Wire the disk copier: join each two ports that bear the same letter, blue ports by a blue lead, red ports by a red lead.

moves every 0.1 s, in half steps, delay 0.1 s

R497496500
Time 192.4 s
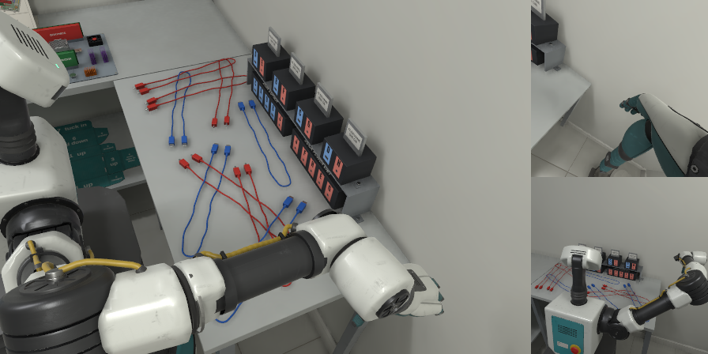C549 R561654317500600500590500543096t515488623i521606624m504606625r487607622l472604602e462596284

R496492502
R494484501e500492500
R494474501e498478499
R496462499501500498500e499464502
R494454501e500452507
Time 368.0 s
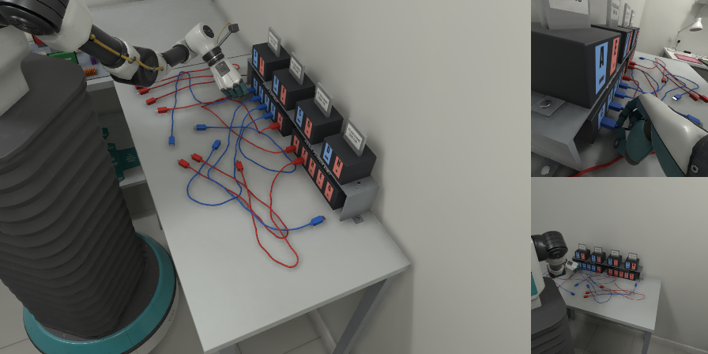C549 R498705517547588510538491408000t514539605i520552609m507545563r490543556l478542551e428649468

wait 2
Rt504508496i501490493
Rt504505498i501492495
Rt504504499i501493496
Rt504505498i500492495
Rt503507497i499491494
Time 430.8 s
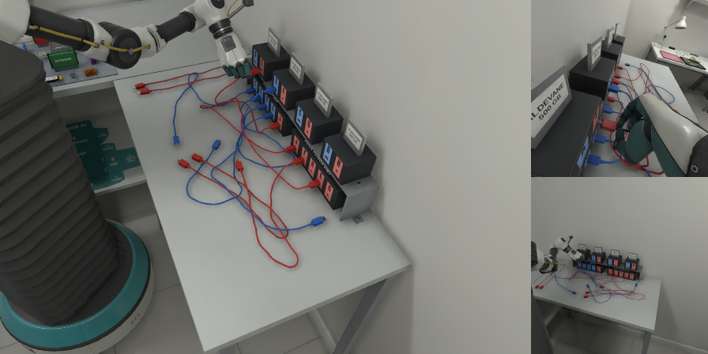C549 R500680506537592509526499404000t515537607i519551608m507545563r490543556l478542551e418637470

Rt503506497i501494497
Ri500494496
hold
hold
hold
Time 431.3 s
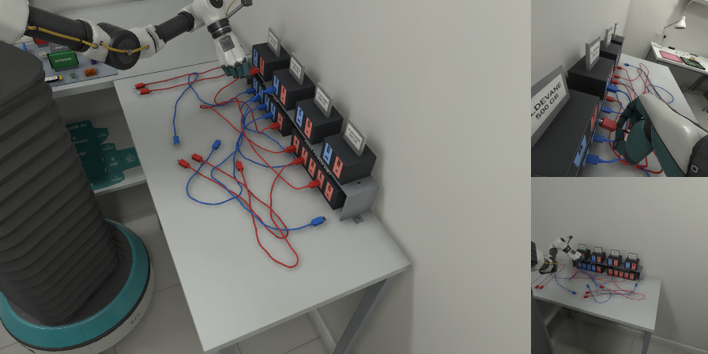C549 R499680506537593509526499403000t515536607i519551608m507545563r490543556l478542551e417638470

hold
R497496498
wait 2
R500506500497498498500
R502512501494496498500
R502510504
R502500504498498499500
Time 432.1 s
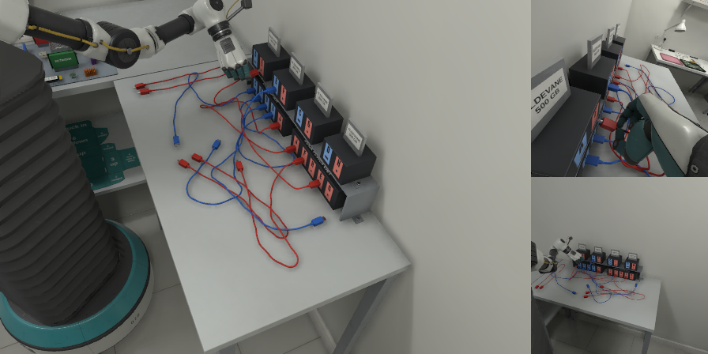C549 R500682506537592507528496404000t515536607i519551608m507545563r490543556l478542551e417637471

R503496502
R502496501
R504496501
R506494502t503508496i502493495
R506494502t503509496i502492495
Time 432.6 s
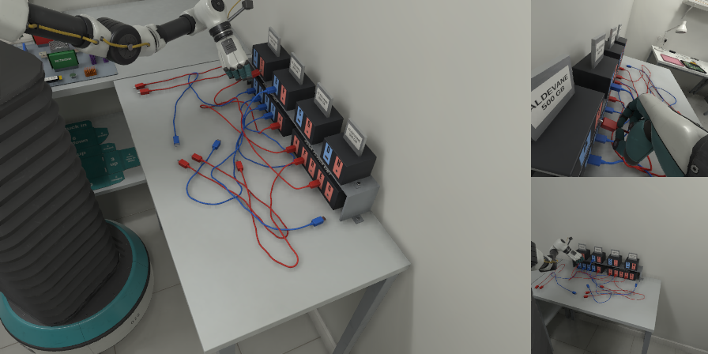C549 R501682507537592507528495404000t515537607i519551609m507545563r490543556l478542551e418635472

R507492504t503510495i501491494
R507488504i500490493
R505486503t504511494i502489493
R505482503i501488492
R503480502
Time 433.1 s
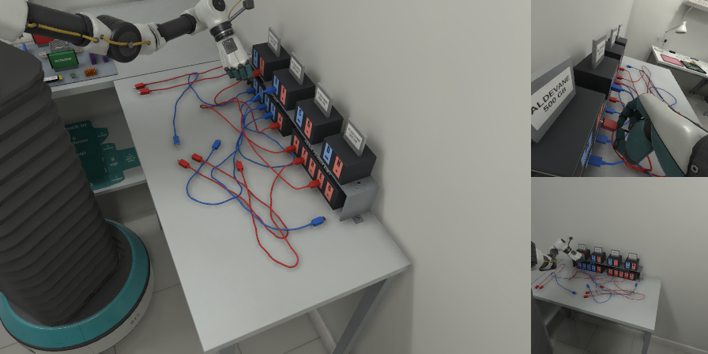C549 R501682507537593507528495404000t514537607i519552609m507545563r490543556l478542551e419634473

R503478502
R505478503
hold
hold
hold
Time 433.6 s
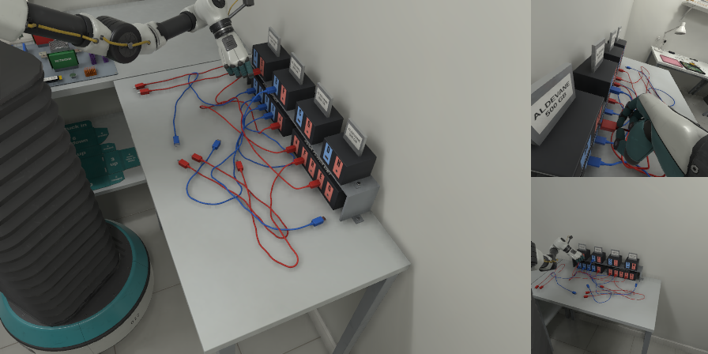C549 R501680507537593506528495404000t514537607i520552609m507545563r490543556l478542551e419634472

hold
R499490502
R494490498
R488492497
R484492495
hold
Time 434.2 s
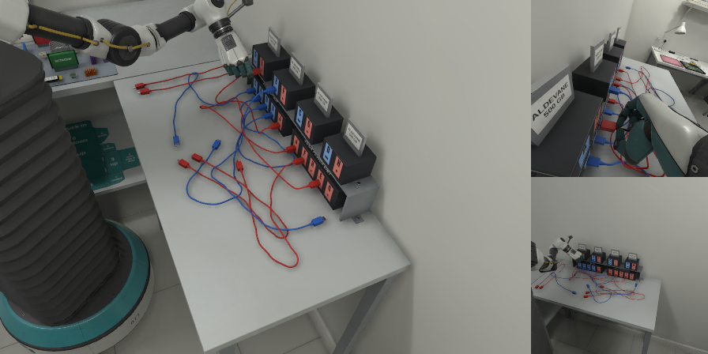C549 R500679506537592507528496404000t514537607i520552609m507545563r490543556l478542551e418636471

R491494496t504510494i501490493
Rt504507496i501493495
R497498498t503506497i500494496
hold
Rt503506497r500500501
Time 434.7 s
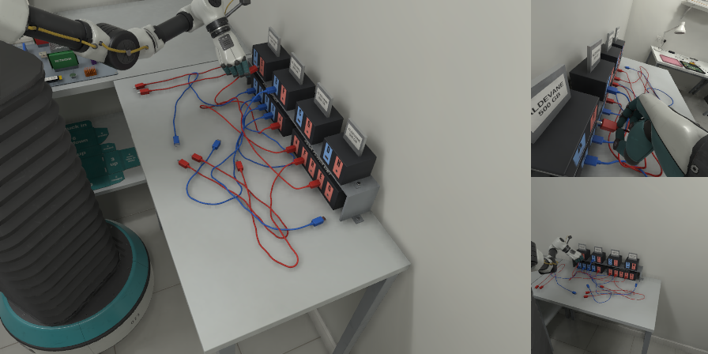C549 R499679506538592507528496404000t515536607i519551608m507545563r490543556l478542551e417638470

Rt503507497m500500501
hold
hold
hold
R497502501502504501500
R499508502504506501500
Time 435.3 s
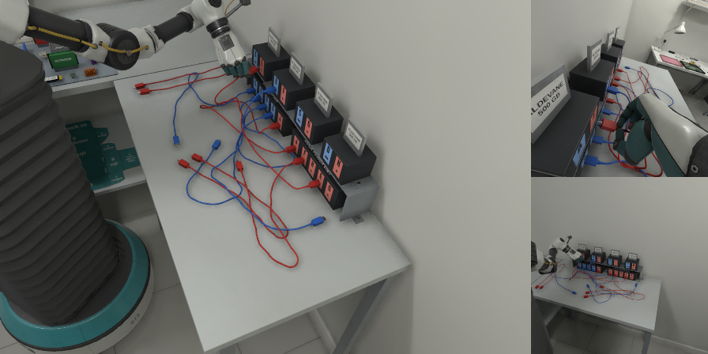C549 R499679506538592507528496404000t515536607i519551608m507545564r490543557l478542551e417638470

R499510502504508501500
R497508501504508501500
R499502502
hold
R500496500
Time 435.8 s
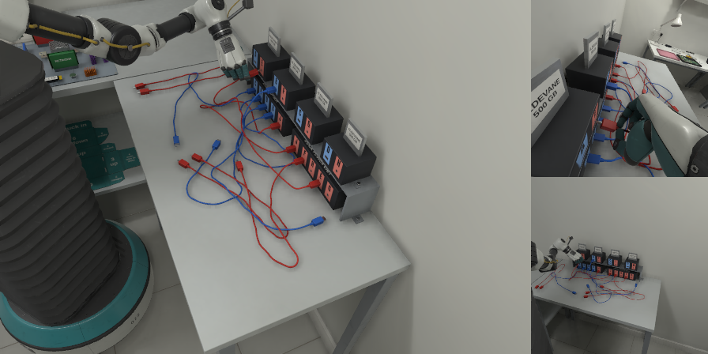C549 R499682507537592508523499403000t515536607i519551608m507545564r490543557l478542551e418636472

R502496501
R503496502
R503496502
R503496499
R503494499m500500499r500500499
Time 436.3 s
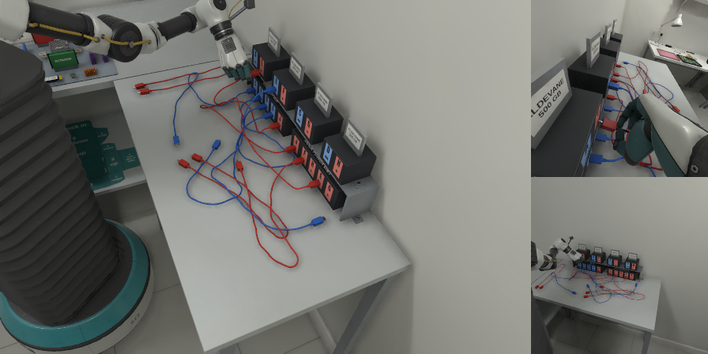C549 R500682507537592508523499403000t515536607i519551608m507545564r490543557l478542551e419634473

R502492501t504508496i502492495
R502488501t504509495
R502486501t504510495i502491494
R502484501t504511494i502490493
R501482498t504512493i502489492
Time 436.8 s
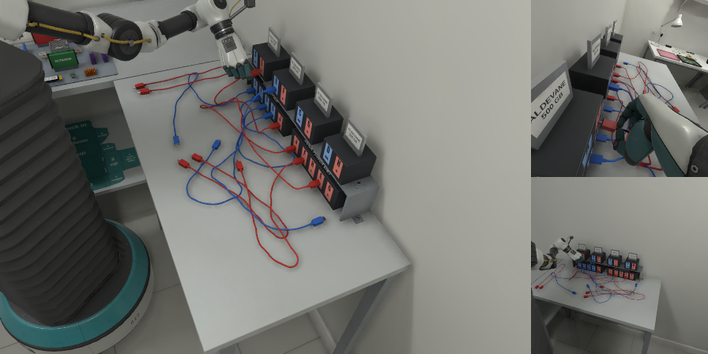C549 R501681507537593507523499403000t514537607i519551608m507545563r490543556l478542551e419633473

R501482498
Ri502489492
hold
hold
hold
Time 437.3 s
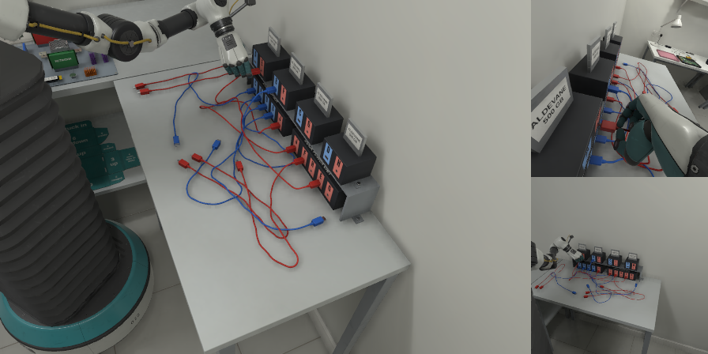C549 R501680507537593507523499403000t514537607i519551608m507545563r490543556l478542551e419633473

R506492506
R511492509
R517490511
R520490513
R525490516
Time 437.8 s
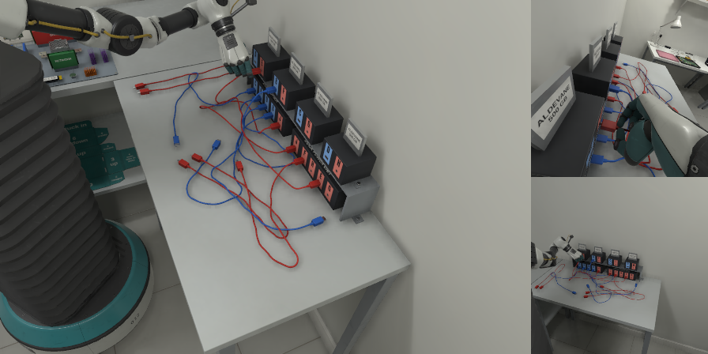C549 R501680508537593507522498403000t514537606i519552608m507545563r490543556l478542551e420631475

R528490519
hold
R520490513504498498500
R513490509
R505490503
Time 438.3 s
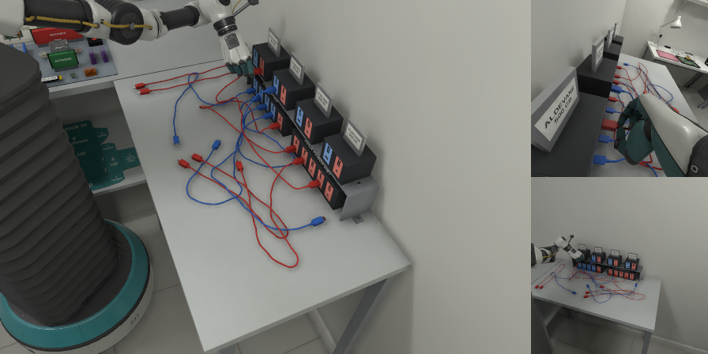C549 R502680508536593507522499402000t514539606i519553608m507545563r490543556l478542551e422625478

R499490497
R496492495
R495492497
hold
hold
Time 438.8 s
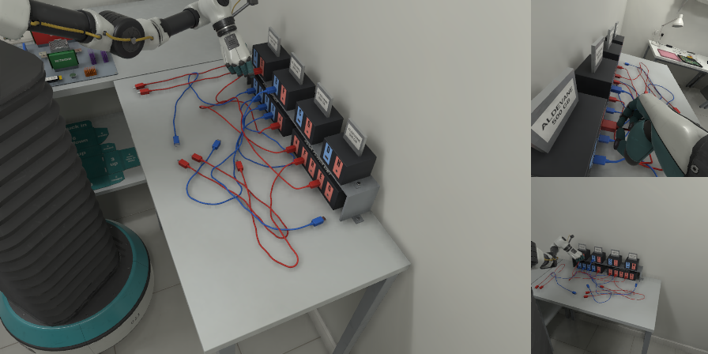C549 R502680508537593508523499403000t514537607i519552608m507545563r490543556l478542551e420632474

hold
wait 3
Rt504507496i501494495m500500502r500499502l500499501
Rt504499498i500504498m500499507r500498506l500499503
Rt503494501i499511499l501497506
R498494499t503493500i499512500m499499509r500499507l501498507
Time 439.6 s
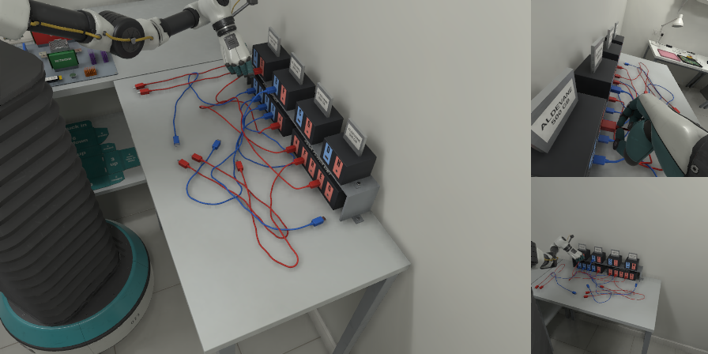C549 R502679508537593508523499403000t516536606i519554607m507544567r490541560l478541553e420632474

Rt501493501r500499505
Rt501495500i499503501m500500503r500499503
R498496499m500501501
R497492498l500500501
R489476495t500501500
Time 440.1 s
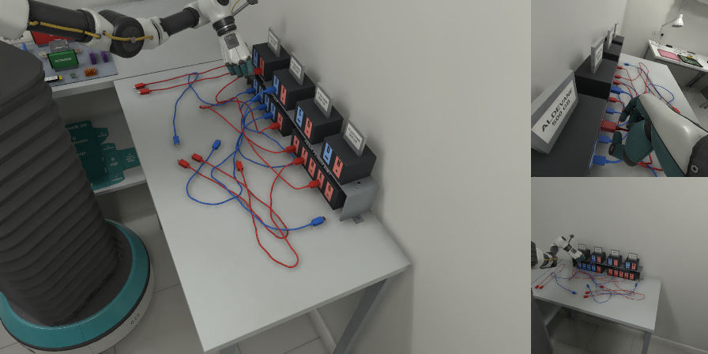C549 R502679508537592508523499403010t518529606i517564608m506543574r490540566l479539559e420631474

R479458491
R464450489500492500500
R449452486500484500500
R441468488498468499500
R442492498498450499500
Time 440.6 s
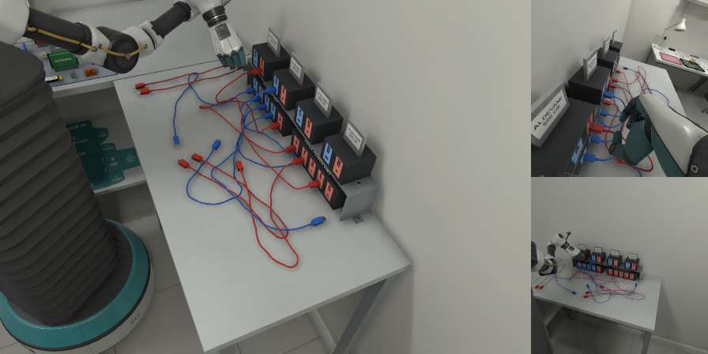C549 R495670506537592511530500405009t518530606i517565608m506544574r490540566l479539560e416640469

R446512506498438499500
R449518509501434498500
R447518511501432498500
R446518510501432498500
R449518509500432500500
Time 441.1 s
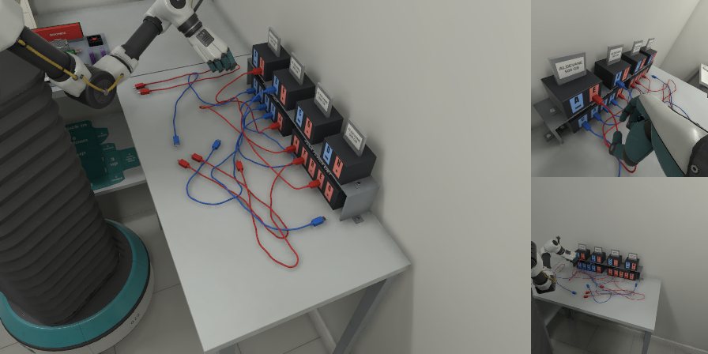C549 R482673508526592528575499434009t518530606i517565608m506544574r490540566l479539560e403656455

R449518512500432500500
R449518512501432498500
R449518512501432498500
R450518510501432498500
R449518512500432500500
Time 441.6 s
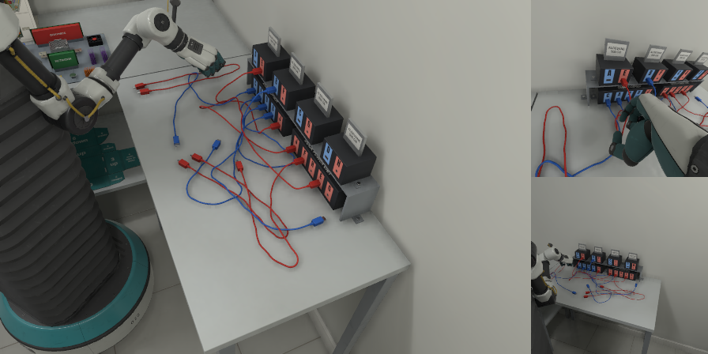C549 R469679511507592538599498486009t518530606i517565608m506544574r490540566l479539560e394664439

R449518512500432500500
R451518513502432501500
R451518513502432501500
R450518515502432501500
R450518515501432498500
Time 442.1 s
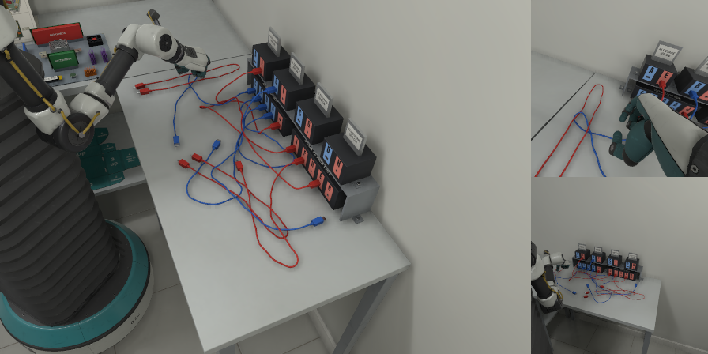C549 R456684514484592536590498544009t518530606i517565608m506544574r490540566l479539560e394666426

R450518518500432500500
R450518518502432501500
R450518518502432501500
R450520515502434501500
R449520517499432502500
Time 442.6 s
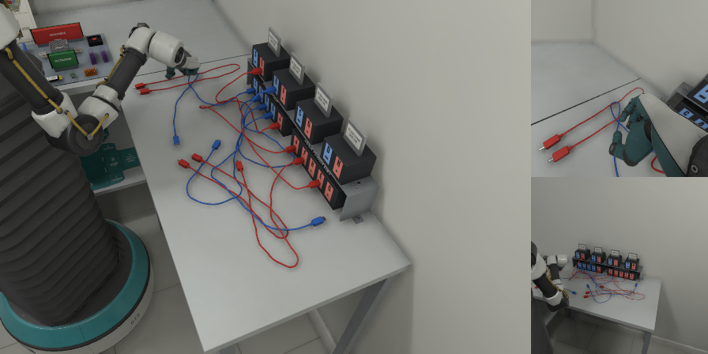C549 R442689518467592523551497586009t518530606i517565608m506544574r490540566l479539560e401665422

R449518519499432502500
R449518519500432500500
R450518518502434501500
R451518516502438501500
R461522513500452500500
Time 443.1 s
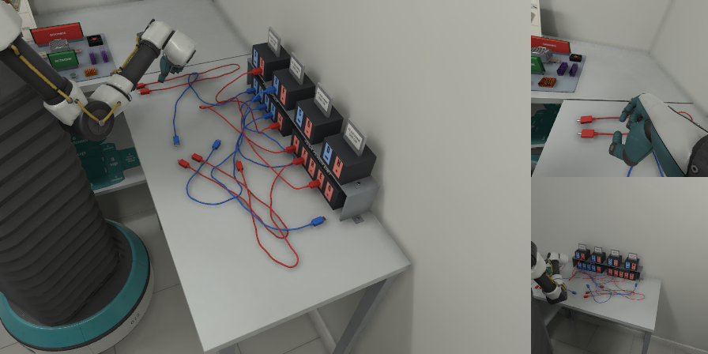C549 R430694522459591501495496600009t518530606i517565608m506544574r490540566l479539560e406662432

R476534508500472500500
R490532501500490500500
R497518498
hold
hold
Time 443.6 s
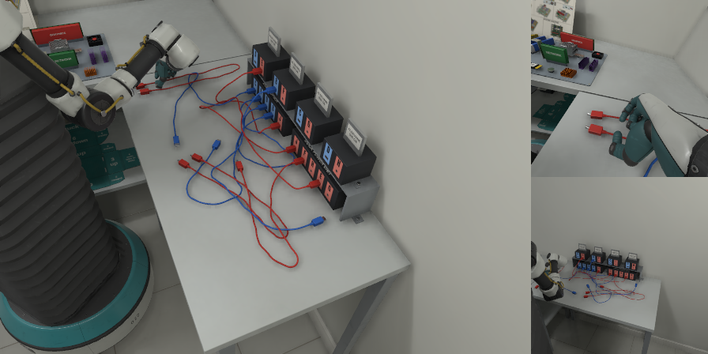C549 R426701522459591494477496597009t518530606i517565608m506544574r490540566l479539560e405661439

R497496501498500499500
hold
hold
hold
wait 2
R489508495
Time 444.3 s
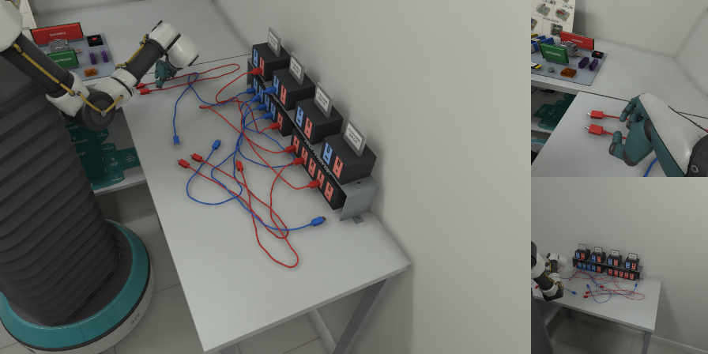C549 R426701523460591493477497597009t518530606i517565608m506544574r490540566l479539560e405661440

R479520491
R473530490
R477532492
R484530495
R491526496t500505500i501494500
